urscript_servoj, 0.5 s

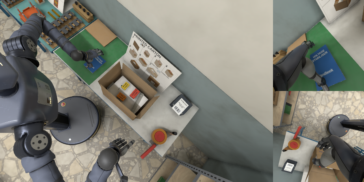R joints 41 77 -18 127 88 -99 -152, 448 -349 1172, 79 21 -57, -55 -15 -82, 42, tips 15 18 124, 21 75 125, 4 75 125, -12 76 122, -28 78 109. L joints 10 64 -50 131 8 -83 94, 381 298 881, 1 -1 -100, -86 -51 0, 96, tips 15 36 106, 21 -129 107, 4 -130 109, -12 -131 104, -30 -124 85. Torso joints 786. Base. Camera 402 -284 1969, 20 23 -95, 95 -29 13
servoj([0.7105, 1.3493, -0.3127, 2.2250, 1.5298, -1.7210, -2.6556]) # right
rq_move(144) # right
set_thumb([0.015, 0.018, 0.124]) # right
set_index([0.021, 0.075, 0.125]) # right
set_middle([0.004, 0.075, 0.125]) # right
set_ring([-0.012, 0.076, 0.122]) # right
set_little([-0.028, 0.078, 0.109]) # right
servoj([0.1764, 1.1104, -0.8677, 2.2917, 0.1383, -1.4452, 1.6493]) # left
rq_move(0) # left
set_thumb([0.015, 0.036, 0.106]) # left
set_index([0.021, -0.129, 0.107]) # left
set_middle([0.004, -0.130, 0.109]) # left
set_ring([-0.012, -0.131, 0.104]) # left
set_little([-0.030, -0.124, 0.085]) # left
set_torso([0.786])
set_base([0.000, 0.000, 0.0000])

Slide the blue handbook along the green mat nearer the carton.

set_middle([0.004, 0.074, 0.125]) # right
servoj([0.1486, 1.0780, -0.8885, 2.2338, 0.0841, -1.4026, 1.6598]) # left
set_index([0.021, -0.130, 0.107]) # left
set_middle([0.004, -0.130, 0.108]) # left
set_little([-0.031, -0.125, 0.083]) # left
set_base([0.000, 0.000, 0.0004])
